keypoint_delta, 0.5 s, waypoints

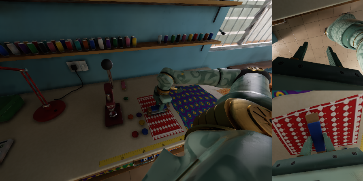R 141 434 365, -1 100 0, 25 0 -97, 34. L -331 367 -91, 1 100 0, 98 0 -18, 59. Base. Head -45 40. Camera 633, 0 64 77, 100 0 0

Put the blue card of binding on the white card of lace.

R499514499502499498500500507 L500500500 B500500500
